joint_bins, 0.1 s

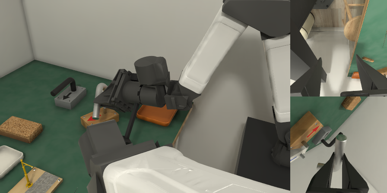R joints 9 23 136 -53 108 56, 555 -243 123, 95 -17 -26, 31 59 75, 18. L joints 40 7 118 36 65 -41, 285 49 111, -5 -51 -86, 99 5 -9, 75. Camera 207 265 557, 32 -77 -56, -91 -40 4

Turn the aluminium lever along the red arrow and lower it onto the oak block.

131 137 124 117 145 144 28 128 128 128 128 128 128 255
